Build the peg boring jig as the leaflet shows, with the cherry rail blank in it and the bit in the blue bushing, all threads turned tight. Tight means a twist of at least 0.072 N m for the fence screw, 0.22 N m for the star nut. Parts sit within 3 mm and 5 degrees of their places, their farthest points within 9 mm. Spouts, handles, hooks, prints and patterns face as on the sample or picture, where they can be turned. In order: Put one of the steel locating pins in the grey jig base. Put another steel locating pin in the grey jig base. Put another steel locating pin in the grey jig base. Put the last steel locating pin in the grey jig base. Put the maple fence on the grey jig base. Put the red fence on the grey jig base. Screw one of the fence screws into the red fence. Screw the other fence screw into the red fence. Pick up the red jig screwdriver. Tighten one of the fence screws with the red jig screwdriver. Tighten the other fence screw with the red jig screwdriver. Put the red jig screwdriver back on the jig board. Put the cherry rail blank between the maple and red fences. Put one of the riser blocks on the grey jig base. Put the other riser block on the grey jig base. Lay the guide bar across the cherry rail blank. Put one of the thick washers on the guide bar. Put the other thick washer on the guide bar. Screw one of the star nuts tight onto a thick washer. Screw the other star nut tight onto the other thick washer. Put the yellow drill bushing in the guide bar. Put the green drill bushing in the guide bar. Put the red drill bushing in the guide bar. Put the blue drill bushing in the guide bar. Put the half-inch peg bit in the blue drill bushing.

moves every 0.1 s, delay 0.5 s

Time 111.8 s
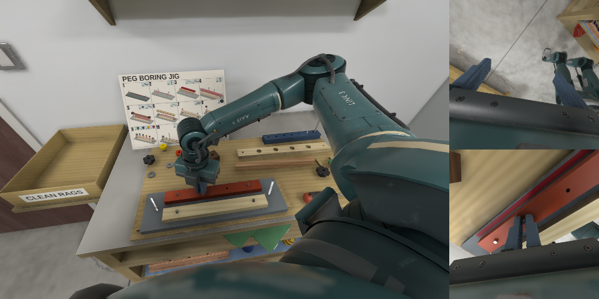C542 R483617331500600501593501463008e553539348 L363561206500600500581500559110e405522146 E464542

R499500500500556500500
R499500500500556500500
R499500500500557500500e499501500
R499500500500557500500
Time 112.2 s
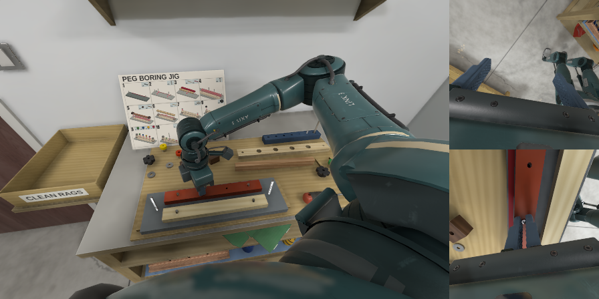C542 R483617331500600500536500407008e553540348 L363561206500600500581500559110e405522146 E464542

R499500500500556500500
R499500500500556500500e500501500
R500500500500557500500
R500500500500557500500
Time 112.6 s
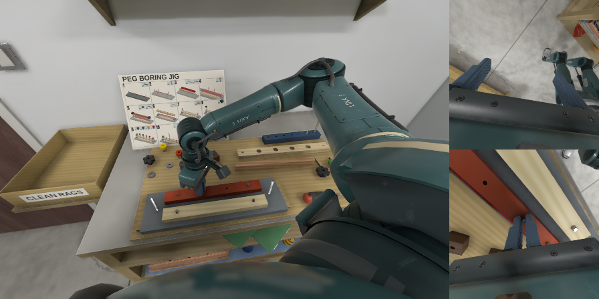C542 R483617331500600500457500410008e553541348 L363561206500600500581500559110e405522146 E464542

R500500500500557500500e501502500
R500500500500557500500
R500500500500556500500
R500500500500553500500e500499500
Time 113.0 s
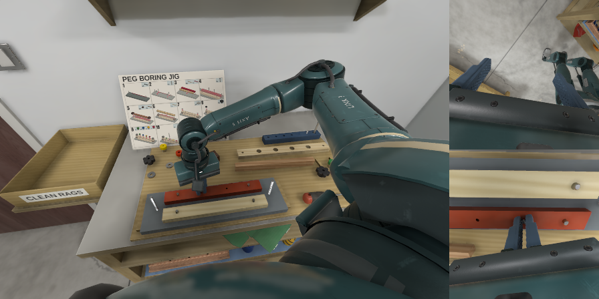C542 R483617331500600500405500470008e553542348 L363561206500600500581500559110e405522146 E464542

R500500500500534500500
R500500500500513500500
hold
hold
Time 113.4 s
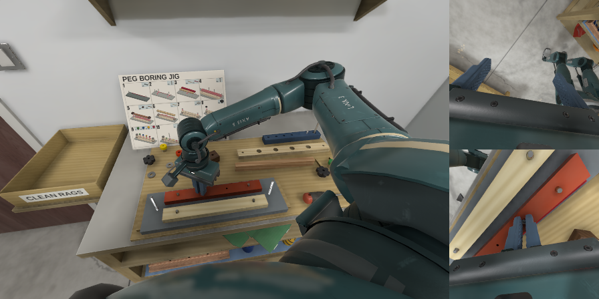C542 R483617331500600500414499550008e554543348 L363561206500600500581500559110e405522146 E464542

R500500500500500500510
hold
hold
hold
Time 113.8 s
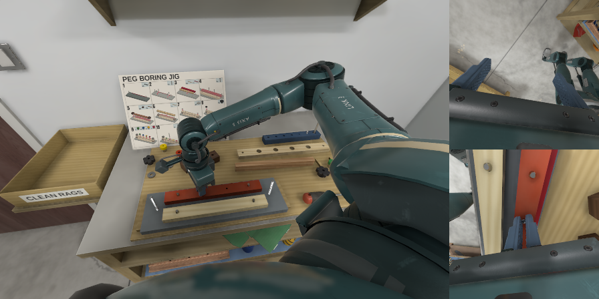C542 R483617331499600500449499586008e554542348 L363561206500600500581500559110e405522146 E464542

R501498501500499500500
R505489503500493500500
R511481508500486500508
R524482518500480500500
